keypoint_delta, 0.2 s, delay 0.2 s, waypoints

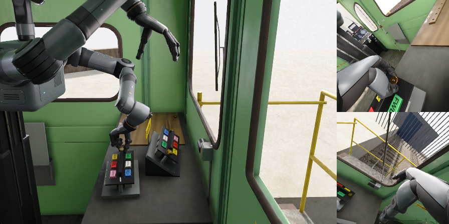R -36 121 948, 0 100 0, 100 0 -6, 96, tips 17 -13 122, 29 106 123, 6 107 125, -18 107 121. L -200 557 1159, -1 100 0, 89 1 -45, 7, tips 15 -30 123, 25 -63 124, 6 -44 67, -13 -40 59. Base. Camera 639, 0 31 95, 100 -1 0

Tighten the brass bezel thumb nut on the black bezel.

R498500499501499501501499501 L498499499493500503508500500t505489497i499511496m500500497r500499498 B500500500
